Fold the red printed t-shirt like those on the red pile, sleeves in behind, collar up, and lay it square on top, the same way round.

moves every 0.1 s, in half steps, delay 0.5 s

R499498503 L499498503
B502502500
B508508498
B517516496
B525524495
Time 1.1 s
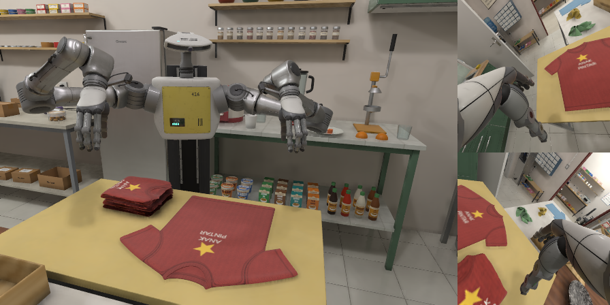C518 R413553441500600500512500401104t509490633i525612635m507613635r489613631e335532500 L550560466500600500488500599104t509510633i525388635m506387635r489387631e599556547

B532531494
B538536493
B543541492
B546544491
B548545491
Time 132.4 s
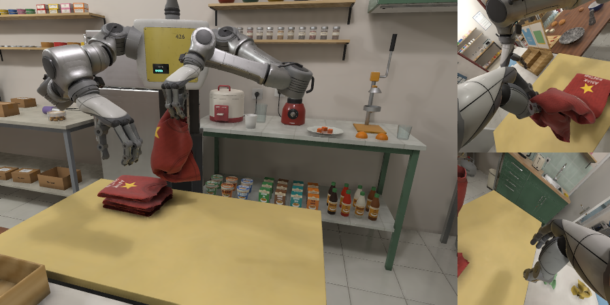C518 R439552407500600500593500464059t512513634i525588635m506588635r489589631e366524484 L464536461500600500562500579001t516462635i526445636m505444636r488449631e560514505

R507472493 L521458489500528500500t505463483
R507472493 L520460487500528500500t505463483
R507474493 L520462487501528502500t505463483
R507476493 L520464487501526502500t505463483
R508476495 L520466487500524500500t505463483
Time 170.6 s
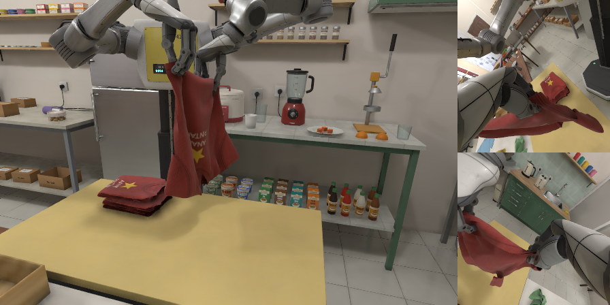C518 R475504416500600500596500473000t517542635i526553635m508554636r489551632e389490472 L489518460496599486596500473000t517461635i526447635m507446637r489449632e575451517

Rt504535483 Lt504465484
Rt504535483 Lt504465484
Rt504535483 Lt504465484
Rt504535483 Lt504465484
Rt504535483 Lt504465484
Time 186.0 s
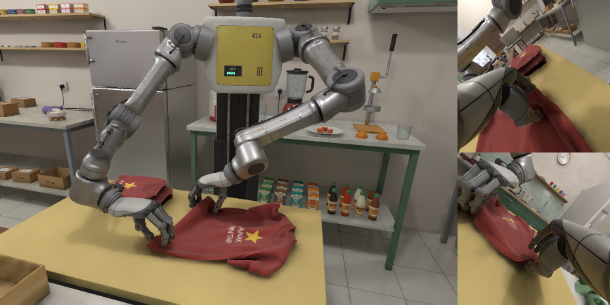C518 R461609406548587486583450476036t514525634i526578636m506576636r489577632e410552499 L487610449484599505595517473046t513480634i527419636m506418636r489418633e589517459

R489484505t499496501 L488484510
R487480506t500500501 L489482512499500498500e482476488
R485478507t500502500 L490480511500500496500e482470488
R485476507501502502500 L492476510
R487474506502506506500 L498474508498494497500e497476492
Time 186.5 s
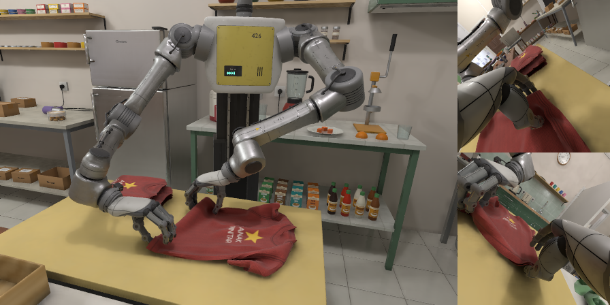C518 R460609406548587486583450476046t513519634i525582636m506581635r489582631e409552499 L486609450484599505595517473056t513485634i525413636m507413635r489413631e588516459

R488474508504510509500t500501500 L504472509498490497500e505474492
R487470509504512509500 L507466515501488497500e517484496
R485468510504512509500 L509462518501488497500e534502504
R483464511502510511500e465478516 L514456515500486496500e544514510
R484464513502510511500 L518454512498486497500e543512511
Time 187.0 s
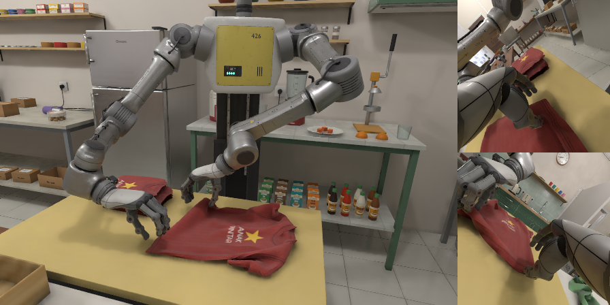C518 R456604408547587486584451475046t513519634i525582636m506581635r489583631e405550501 L483604452487599504595514473056t513485634i525414636m507413635r489413631e584509456

R484464515504512509500 L519454511498486497500e540506510
R484464515504512509500 L522454512500486496500e537502509
R485464517506514510500 L524456511501482497500
R484462520508516512500 L528458510501478497500
R484462522508518512500 L538458511500476496500
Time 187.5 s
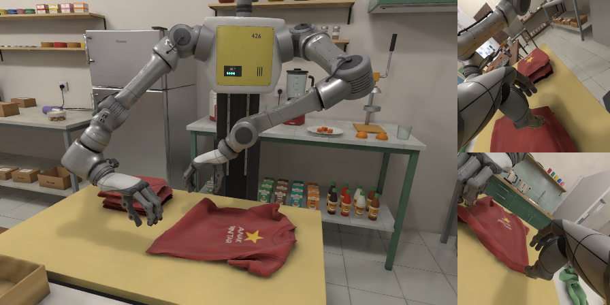C518 R451596409536592485585461465045t514520634i525582636m506581635r489583631e396546507 L485594454491600502598509485056t513485634i525414636m507413635r489413631e591507456

R483462525506518510500 L547456510500474496500
R482460528506516510500 L555456512502474496500
R483460532508516512500 L561456513502474496500
R483458532509518511500 L568458513500474496500
R482458535508518509500 L575456513500474496500
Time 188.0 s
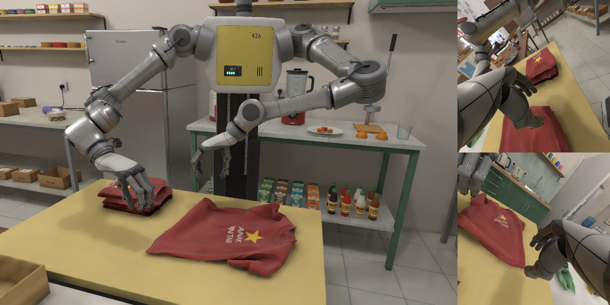C518 R446587414525596486583472451045t514520634i525582636m506581635r489583631e387540513 L492582456494600500600506502056t513485634i525414636m507413635r489413631e603511460

R480458539508518512500 L582456514501474494500
R482460538508516512500 L580458513502476496500
R488472526504510507500 L553472509502484496500e540472517
L520490506
hold
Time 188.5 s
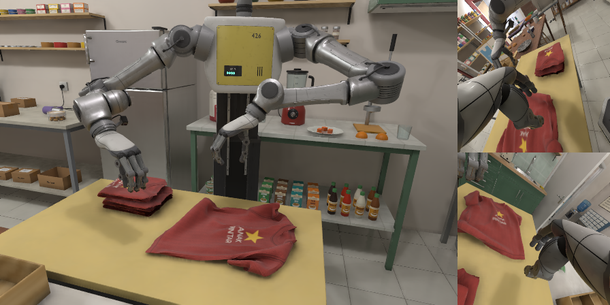C518 R440576421513599490575484436045t514520634i525582636m506581635r489583631e380533521 L508570459498600499596503527056t513485634i525414636m507413635r489413631e620512467

hold
L501500502
hold
R503496505
R503498505
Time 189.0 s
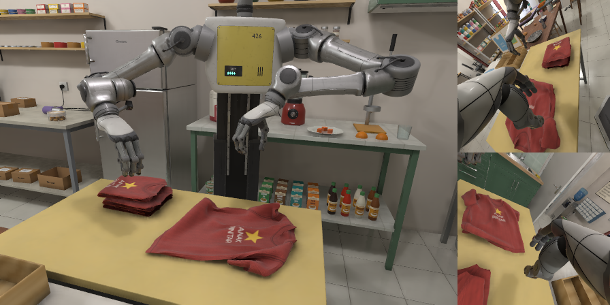C518 R436569428506600493569490428045t514520634i525582636m506581635r489583631e375528526 L521563461500600500591500541056t513485634i525414636m507413635r489413631e633507474

hold
hold
hold
hold
R491496513501508502500t500497500i500503500m500503500r500503500 L509502499498494501500t500499500i500501500r500502500
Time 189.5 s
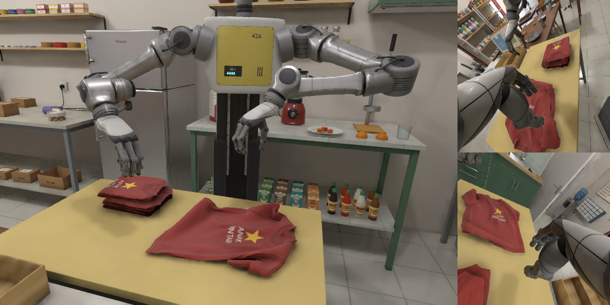C518 R436569428506600493569491429045t514520634i525582636m506581635r489583631e375528526 L521563461500600500591499541056t513485634i525414636m507413635r489413631e633506474

R478496521503514501500t499494500i500506500m500507500r500506500 L517504494498490501500t500494500i500504500m500502500
R471498528503516501500t498490500i500509500m500510500r500509500 L521504491500488500500t500499500i500502500r500501500
R468500532501518502500t498489500i500510500m500511500r500510500 L522506490500486500500t500495500i500503500r500501500
R467502533501522502500t498489500i500511500m500511500r500511500 L524510489500482500500t500501500i500499500
R465500534503522501500t498489500i500511500m500511500r500511500 L526510488500482500500
R463502538504524502500t498489500i500511500m500511500r500511500 L525512487500482500500
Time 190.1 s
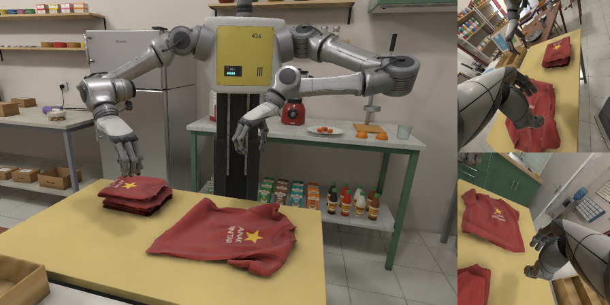C518 R435570429506600494568491427046t513520634i525583636m506582635r489583631e375528528 L522564460500600500591500542055t513485634i525414636m507413635r489413631e633507474

R461502539504526502500t498489499i500509500m500511499r500510500 L525514487499480498500
R461504539504526502500t498490499i500510500m500511500r500511500 L526516488497478499500
R460506542504528502500t499493499 L526518488498478501500
R462506544504530502500i500504499 L526520488500478500500
R463506545502530503500e519522555 L523522488499476498500
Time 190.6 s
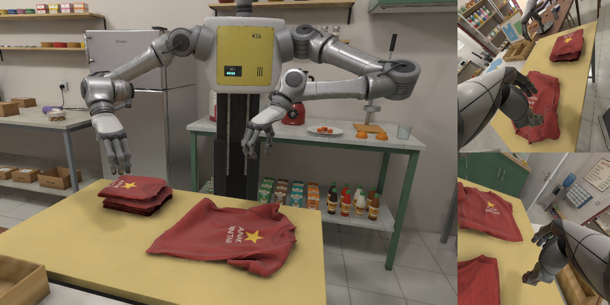C518 R426570437505600495553493416078t511504634i525598636m506598636r488599631e373527540 L527566457500600501584500555050t513482634i525416636m507415635r489415631e637510479

R463508545502530503500i500501500e523524554 L521524489499476498500
R464510547504532502500 L520524490500476500500
R467510545504532502500 L518524491498476501500
R470512546504532502500 L515528490497476499500
R469516548504530502500 L512530492499478498500e490530511
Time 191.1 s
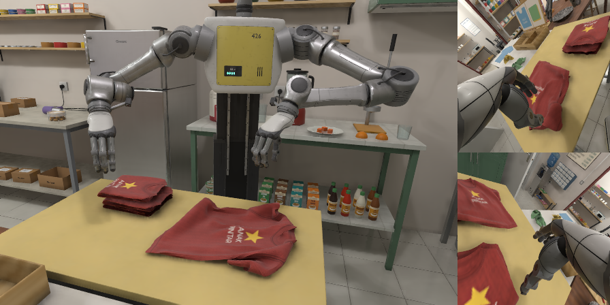C518 R415571448503600497530496405104t509490633i525611635m506613636r488613631e375528555 L534571453500600501571500570051t513483634i525416636m507415635r489415631e640516485

R469520551503526501500 L512530492500480500500e491522508
R470526553501526502500 L512534492500480500500
R472532553501526502500 L510536494500480500500
R476538548501526502500 L508536495498482501500
R481538541500526500500 L508536495497482499500
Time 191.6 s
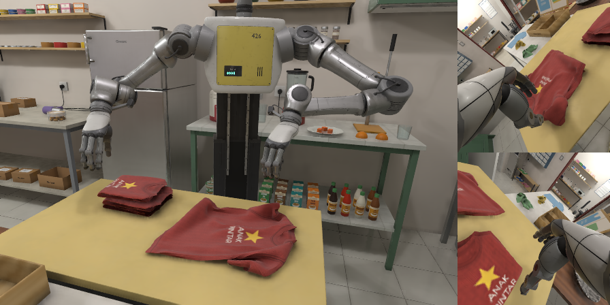C518 R405574460501600499500499400104t509490633i525613635m506613636r488613631e381534570 L539578450500600500553500585051t513483634i525416636m507415635r489415631e639524490

R488538529500522500500 L506538498499484498500
R494538520501518502500 L503536501500488500500
R499536513 L501534502500492500500
R500534507 L501534502e493514507
R499534506 L501532502
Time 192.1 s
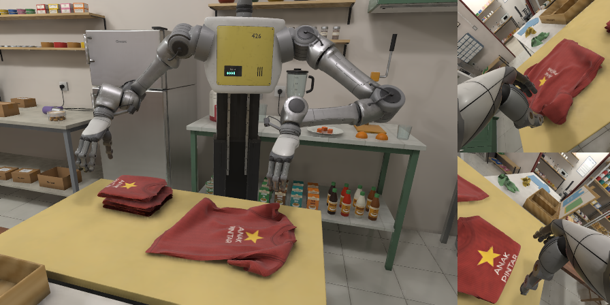C518 R396582473501600500475500403104t509490633i525613635m506613636r488613631e392540585 L541587447500600501537500593051t513483634i525416636m507415635r489415631e637532493

R500534504 L501530502
R502532503 L502526503
R502528503 L502526503
R502526503 L501522502
R501522502 L501520502
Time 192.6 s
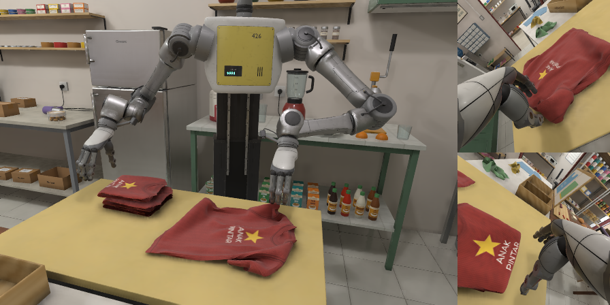C518 R394593478500600500463500407104t509490633i525613635m506613636r488613631e402546590 L542597447500600501527499596051t513483634i525416636m507415635r489415631e633539497

R501514502
hold
hold
hold
L501500502
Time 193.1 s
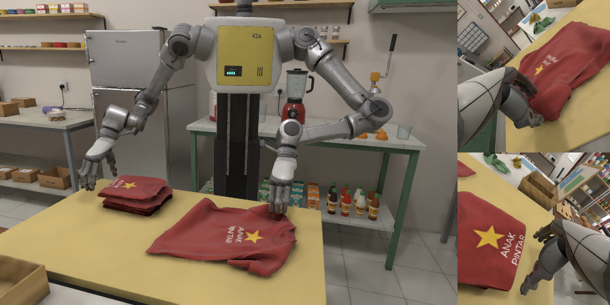C518 R394601479500600500463501407104t509490633i525613635m506613636r488613631e405549590 L542605447500600501527499596051t513483634i525416636m507415635r489415631e632542499

hold
R499498498
hold
hold
R499498503
hold
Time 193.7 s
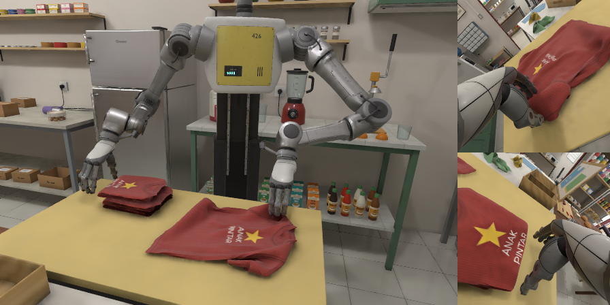C518 R394603479500600500463500407104t509490633i525613635m506613636r488613631e406550590 L542607447500600501527499596051t513483634i525416636m507415635r489415631e632543500

R501498502 Lt500498500i500502500m500502500r500502500
R509498499 L500500500t501495500i500506500m500505500r500505500
R515498497 L498502501m500505500
R518498498 L498504501t501496500i500506500m500505500r500505500
R516498499 L498504501t501496500i500506500m500505500r500505500
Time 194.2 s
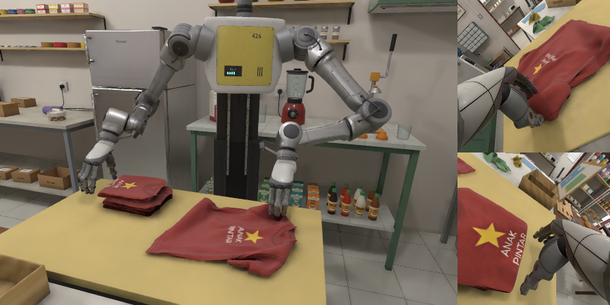C518 R394603478500600500463500407104t509490633i525613635m506613636r488613631e406550590 L542607447500600501527499596051t513483634i525416636m507415635r489415631e632543500

R513498499 Li500506500m500505500r500505500
R511498498 Lt501496500i500506500m500505500r500505500
R511498498 Lt501496500i500506500m500505500r500505500
R511498498 Lt501496500i500506500m500505500r500505500
R511498498 Lt501496500i500506500m500505500r500505500
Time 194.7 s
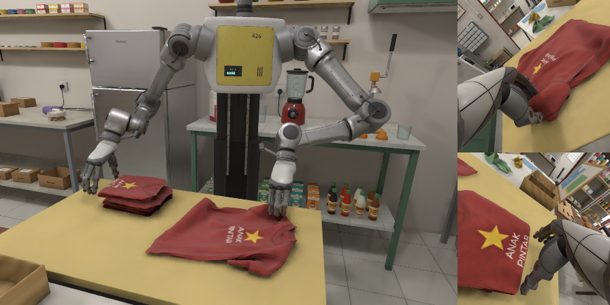C518 R397603477500600500463500407104t509490633i525613635m506613636r488613631e407551589 L541607446500600501527499596040t514478634i525422636m507421635r489421631e631543500

R509498499 Lt501496500i500506500m500505500r500505500
R509498499 Lt501496500i500507500m500505500r500505500
R509498499 Lt501496500i500507500m500506500r500505500
R507500500 Lt501496500i500507499m500506500r500505500
R507500500 Lt501496500i500507499m500506500r500505500
